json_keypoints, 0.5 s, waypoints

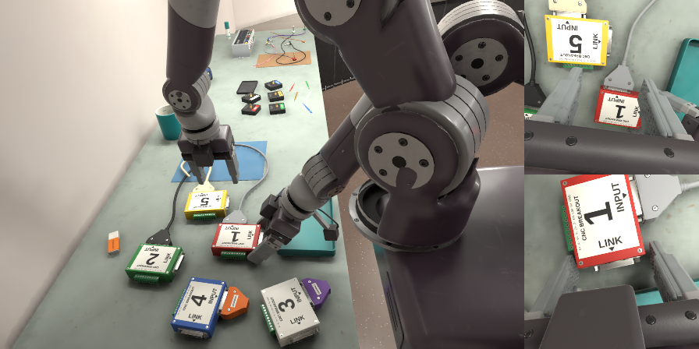R 226 405 18, 7 59 -81, 99 -11 0, 83. L 308 491 129, 20 -2 -98, -3 -100 1, 64. Camera -245 310 555, 79 12 -61, 8 -99 -10
{"right": {"points": [218.0, 334.1, 115.0, 174.9, 410.2, 18.0, 277.0, 398.9, 18.3]}, "left": {"points": [284.2, 492.9, 246.3, 306.4, 448.7, 129.1, 308.8, 532.7, 128.0]}}

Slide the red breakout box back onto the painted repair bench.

{"right": {"points": [216.9, 328.9, 139.7, 174.0, 405.0, 42.8, 276.2, 393.7, 43.1]}, "left": {"points": [284.8, 492.9, 246.0, 307.0, 448.7, 128.9, 309.4, 532.7, 127.8]}}
